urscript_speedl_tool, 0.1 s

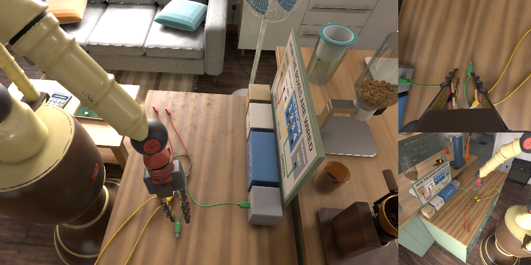R -65 705 223, 18 93 -31, -98 14 -14, 28. Base. Camera 768, -1 81 58, 100 1 0

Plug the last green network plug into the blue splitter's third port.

speedl(in_tool([0.003, 0.019, 0.034, 0.03, -0.13, 0.33]), a=5)
rq_move(200)
set_base([0.000, 0.000, 0.00])
